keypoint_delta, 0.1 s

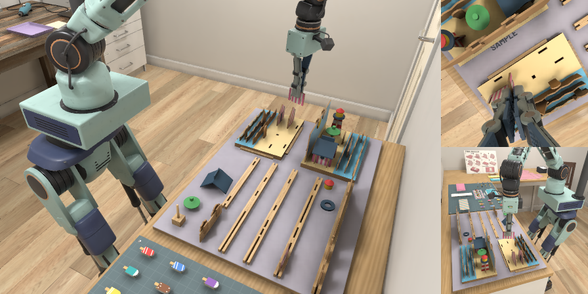R 232 481 922, 0 100 0, -72 0 -70, 2. Base. Camera 662, 0 60 80, 100 -1 0

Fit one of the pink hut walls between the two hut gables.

R500513540497500501507500503
